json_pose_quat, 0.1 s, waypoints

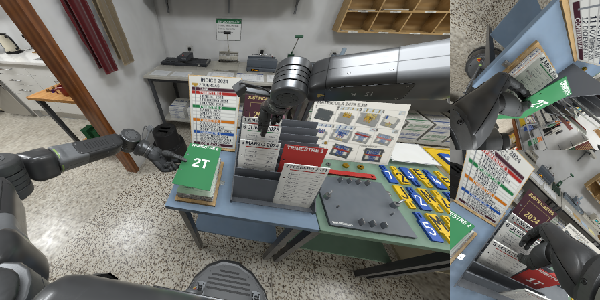R 494 -58 285, -2 1 -100, 100 -2 -2, 14, tips 15 33 125, 24 61 126, 6 62 125, -10 40 66, -22 39 60. L 456 238 117, -4 -100 0, -5 0 100, 0, tips 15 -39 124, 24 -51 125, 7 -52 125, -10 -43 56, -22 -42 51. Base. Head 8 45. Camera 73 13 600, 70 10 -71, 14 -99 0
{"right": {"position": [0.494, -0.058, 0.285], "rotation": [0.011, -0.715, -0.699, 0.003], "gripper": 0.014, "thumb": [0.015, 0.033, 0.125], "index": [0.024, 0.061, 0.126], "middle": [0.006, 0.062, 0.125], "ring": [-0.010, 0.040, 0.066], "little": [-0.022, 0.039, 0.060]}, "left": {"position": [0.456, 0.238, 0.117], "rotation": [0.706, 0.708, -0.030, 0.005], "gripper": 0.000, "thumb": [0.015, -0.039, 0.124], "index": [0.024, -0.051, 0.125], "middle": [0.007, -0.052, 0.125], "ring": [-0.010, -0.043, 0.056], "little": [-0.022, -0.042, 0.051]}, "base": [0.000, 0.000, 0.000], "head": [0.141, 0.786]}

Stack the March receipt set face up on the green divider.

{"right": {"position": [0.495, -0.062, 0.261], "rotation": [-0.001, -0.713, -0.701, 0.002], "gripper": 0.013, "thumb": [0.015, 0.032, 0.125], "middle": [0.006, 0.061, 0.126], "ring": [-0.010, 0.040, 0.065], "little": [-0.022, 0.040, 0.058]}, "left": {"position": [0.458, 0.241, 0.088], "rotation": [0.708, 0.706, -0.010, -0.003], "thumb": [0.017, -0.055, 0.117], "index": [0.022, -0.043, 0.122], "middle": [0.005, -0.045, 0.121], "little": [-0.021, -0.042, 0.051]}, "base": [0.000, -0.001, 0.001], "head": [0.133, 0.786]}
